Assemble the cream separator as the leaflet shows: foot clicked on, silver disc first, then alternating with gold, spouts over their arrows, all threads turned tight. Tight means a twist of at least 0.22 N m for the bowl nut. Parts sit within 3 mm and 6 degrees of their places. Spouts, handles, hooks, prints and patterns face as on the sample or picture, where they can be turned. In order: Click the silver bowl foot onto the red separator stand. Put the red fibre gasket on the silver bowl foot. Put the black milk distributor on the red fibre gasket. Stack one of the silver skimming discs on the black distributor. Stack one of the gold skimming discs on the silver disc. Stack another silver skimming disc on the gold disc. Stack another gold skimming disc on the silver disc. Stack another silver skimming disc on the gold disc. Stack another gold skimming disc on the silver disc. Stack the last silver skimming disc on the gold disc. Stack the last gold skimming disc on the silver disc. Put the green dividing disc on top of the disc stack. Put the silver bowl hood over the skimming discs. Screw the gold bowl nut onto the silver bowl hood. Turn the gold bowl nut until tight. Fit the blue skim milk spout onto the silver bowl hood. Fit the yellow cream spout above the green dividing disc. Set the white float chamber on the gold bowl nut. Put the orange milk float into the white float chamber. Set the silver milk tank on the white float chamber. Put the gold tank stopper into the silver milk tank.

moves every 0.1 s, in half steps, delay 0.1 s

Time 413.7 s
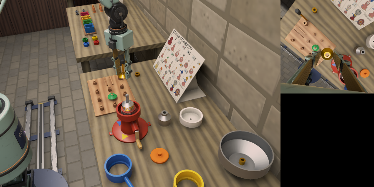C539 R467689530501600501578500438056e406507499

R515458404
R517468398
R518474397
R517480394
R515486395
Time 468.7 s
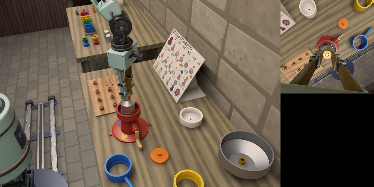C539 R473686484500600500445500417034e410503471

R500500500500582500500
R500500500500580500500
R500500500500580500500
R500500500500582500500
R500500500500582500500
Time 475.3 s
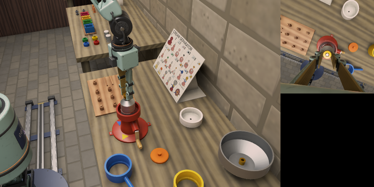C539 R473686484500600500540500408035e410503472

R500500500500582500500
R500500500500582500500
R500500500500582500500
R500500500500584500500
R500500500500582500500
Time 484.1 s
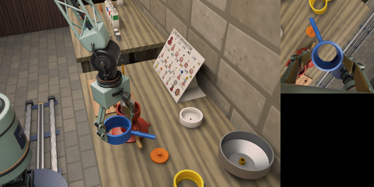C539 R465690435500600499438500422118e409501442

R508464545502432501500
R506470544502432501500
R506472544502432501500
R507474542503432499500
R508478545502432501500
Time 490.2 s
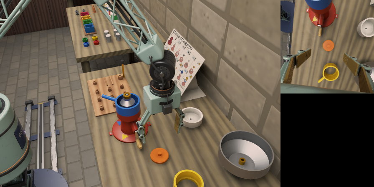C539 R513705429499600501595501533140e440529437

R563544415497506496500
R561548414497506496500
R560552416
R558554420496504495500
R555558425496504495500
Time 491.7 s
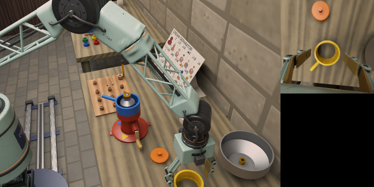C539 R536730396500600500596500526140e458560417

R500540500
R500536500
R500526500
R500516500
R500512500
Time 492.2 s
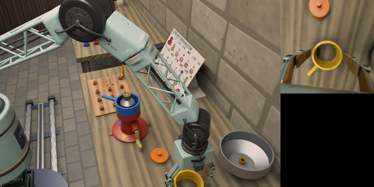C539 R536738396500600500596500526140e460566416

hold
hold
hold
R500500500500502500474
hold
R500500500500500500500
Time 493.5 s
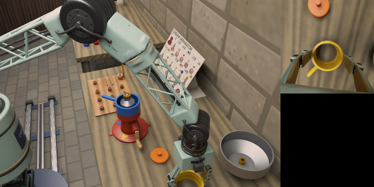C539 R536738397500600500597500526117e460565416

R484446521
R471432541
R459426557499502502500
R452428565
R449430571500502504500
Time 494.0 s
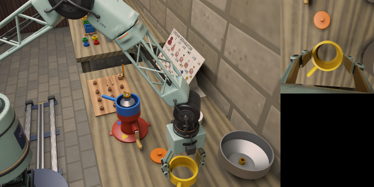C539 R528722408502600499597498525117e451547425

R447432574502502505500
R446434573
R446438573503502504500
R447438574503504504500
R447438574
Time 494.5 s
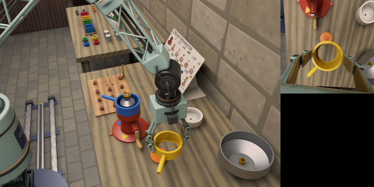C539 R514704428502600499597498522117e439527438

R446438573502502505500
R445440575
R446440578503502504500
R444442577
R444442577502502505500
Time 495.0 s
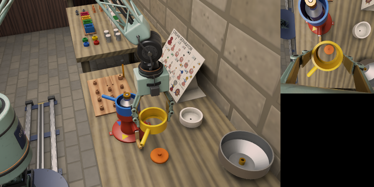C539 R499688448502600499598498521117e423512451

R443446578502504505500
R443448578
R442450580503502504500
R440456584
R440464584503502504500
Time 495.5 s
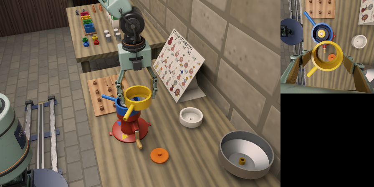C539 R484674469501600499598499518117e407500463

R443486578503502504500
R452508570503502504500
R470526545
R487528520
R498518504
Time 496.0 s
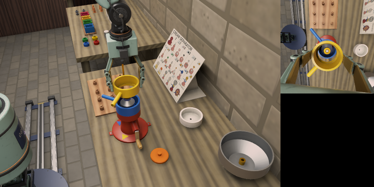C539 R473676484501600498599500517117e403498471

R500508500
hold
hold
R502510501
R502520501
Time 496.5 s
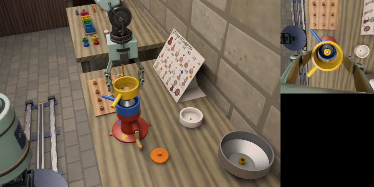C539 R473678484500600500599500517117e404499470

R502536501
R500546500
R500546500
R500536500
R497522501
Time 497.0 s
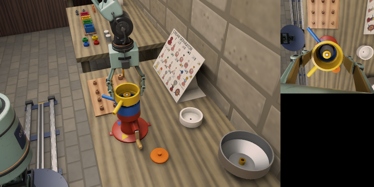C539 R473688484499600500599501517117e412504472

R500514500
R498506499
R500506500500500500522
hold
hold
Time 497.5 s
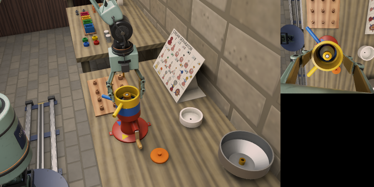C539 R473691484500600500599500517126e414506473

hold
hold
hold
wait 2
R500488500
R503470499
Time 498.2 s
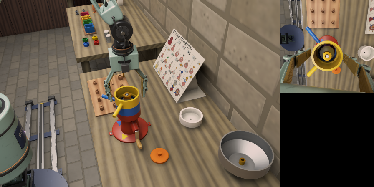C539 R473691484500600500599500517140e413505472

R511442501
R523426503
R552430509
R581450513
R600484516
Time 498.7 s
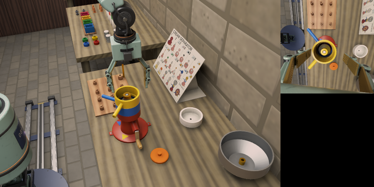C539 R481675486500600500599500517140e407501471

R604512516
R606532517501500498500
R602542517
R598548515
R597554517
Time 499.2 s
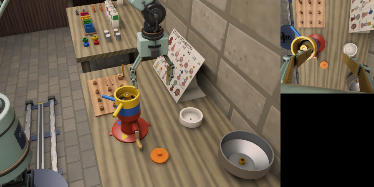C539 R508680490498600500599502517140e427517474

R595560516
R593562517
R589566515
R587570514
R583576514
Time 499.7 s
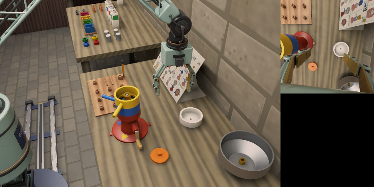C539 R533695493497600499599503517140e447539477

R577582513
R569588511
R561594509
R545596508
R530590507
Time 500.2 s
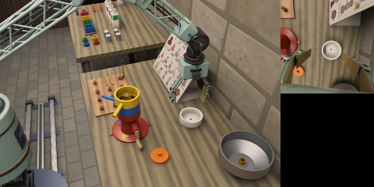C539 R551717496497600499599503517140e462564480

R516568504
R506544501
R500520500
R500508500
hold
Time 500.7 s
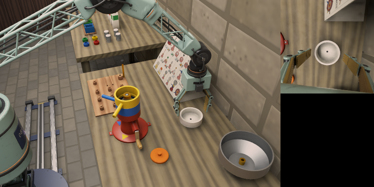C539 R554730497499600500599501517140e465571480

hold
R500510500
R500520500
R500532500
R498536499
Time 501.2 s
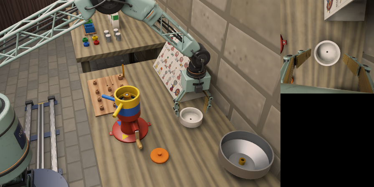C539 R554733497500600500599500517140e466573480

R498534499
R500528500
R502516501
R500508500
hold
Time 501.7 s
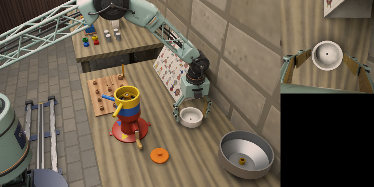C539 R554740497500600500599500517140e468578481

hold
hold
R500500500500500500474
hold
hold
hold
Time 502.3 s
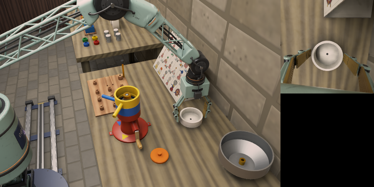C539 R554740497500600500599500517128e468577481

hold
hold
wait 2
R500488500
R500470500
R497438501
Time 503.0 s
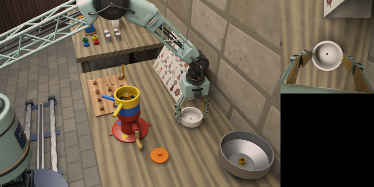C539 R554738497500600500599500517117e467575481

R494412499
R485396499
R477394497
R467396494
R456396493
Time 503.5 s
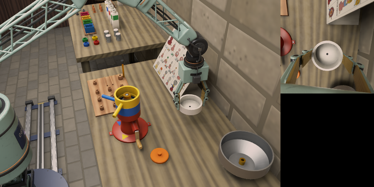C539 R549712496502600500599498517117e457554479

R446402492
R438410490
R427418489
R419426487
R410436487
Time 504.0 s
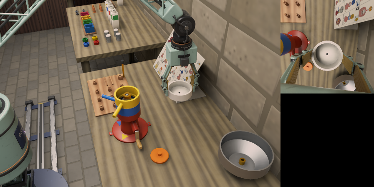C539 R532688493502600500599498517117e439530476

R405444486
R402452485
R397460482
R394468483
R393472484
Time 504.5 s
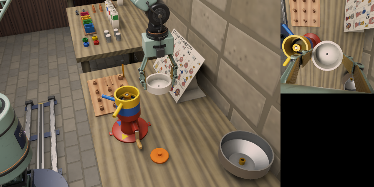C539 R505676489503600500599497517117e419510473

R391478483
R391484483
R397496484
R408506486
R438518490
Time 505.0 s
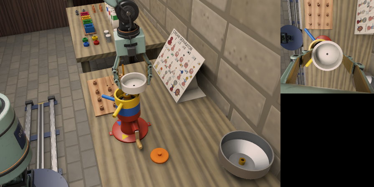C539 R478673485502600500599498517117e402498470

R467522494
R490518497
hold
hold
hold
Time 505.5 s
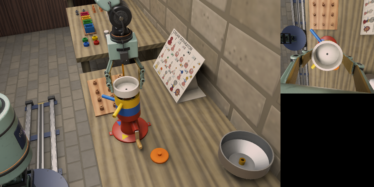C539 R473677484500600500599500517117e403498470

R500512500
R500522500
R500522500
R500512500
R500508500
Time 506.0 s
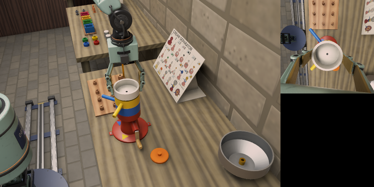C539 R473680484500600500599500517117e406500471

R500508500500500500521
R499506502
hold
hold
hold
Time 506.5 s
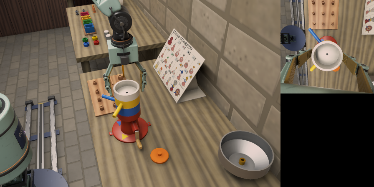C539 R473682484500600500599500517138e407501471

hold
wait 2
R501486498
R502470496
R508444489
R522430475
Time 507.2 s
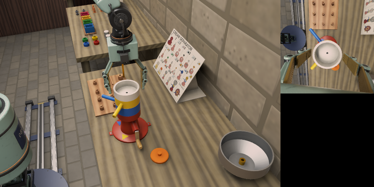C539 R474675483500600500599500517138e403498469

R540440449
R556468428
R566502417
R567524416500500500460
R566542417498500499460
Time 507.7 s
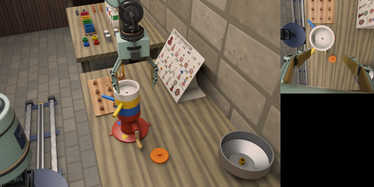C539 R488669465499600501599501517138e407500459

R563552423496500498460
R558564429497500496460
R551576434497500496460
R543588444497500496460
R538596454497500496460
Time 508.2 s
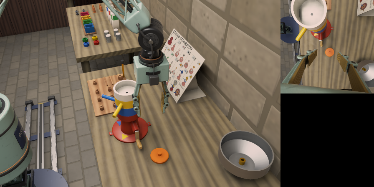C539 R503687447498600501599501517077e426514449

R528602463497500496463
R523606469
R518608478
R513610484
R506606489
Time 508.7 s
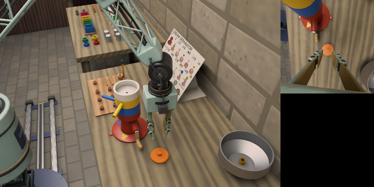C539 R509714440498600501599501517040e444532444

R504596493
R502572496
R501544498
R500520500
hold
